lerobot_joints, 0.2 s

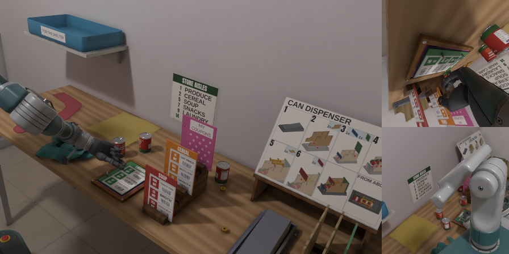R joints 43 63 -92 99 -10 -78 5, 466 -452 102, 22 -97 -8, 74 22 -64, 23, tips 15 28 124, 24 66 126, 6 66 126, -10 40 66, -21 39 60. Torso joints 828. Base. Camera -95 -1371 861, 63 62 -47, 74 -67 10
{"j1.pos": 42.5, "j2.pos": 62.6, "j3.pos": -91.5, "j4.pos": 99.4, "j5.pos": -10.2, "j6.pos": -78.0, "j7.pos": 4.9, "grip.pos": 24, "thumb_x.pos": 14.9, "thumb_y.pos": 27.8, "thumb_z.pos": 124.5, "index_x.pos": 23.6, "index_y.pos": 65.7, "index_z.pos": 125.6, "middle_x.pos": 6.5, "middle_y.pos": 65.7, "middle_z.pos": 125.5, "ring_x.pos": -10.0, "ring_y.pos": 39.9, "ring_z.pos": 65.8, "little_x.pos": -21.5, "little_y.pos": 38.6, "little_z.pos": 59.6, "t1.pos": 828.0, "forward.pos": 0.0, "left.pos": 0.0, "turn_left.pos": 0.0}

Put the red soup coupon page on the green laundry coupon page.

{"j1.pos": 37.8, "j2.pos": 63.7, "j3.pos": -90.2, "j4.pos": 92.1, "j5.pos": -22.6, "j6.pos": -76.3, "j7.pos": 21.7, "grip.pos": 24, "thumb_x.pos": 15.0, "thumb_y.pos": 28.4, "thumb_z.pos": 124.5, "index_x.pos": 23.6, "index_y.pos": 65.3, "index_z.pos": 125.8, "middle_x.pos": 6.6, "middle_y.pos": 66.1, "middle_z.pos": 125.2, "ring_x.pos": -10.0, "ring_y.pos": 39.8, "ring_z.pos": 65.7, "little_x.pos": -21.0, "little_y.pos": 39.1, "little_z.pos": 59.3, "t1.pos": 828.0, "forward.pos": 0.0, "left.pos": 0.1, "turn_left.pos": 0.0}
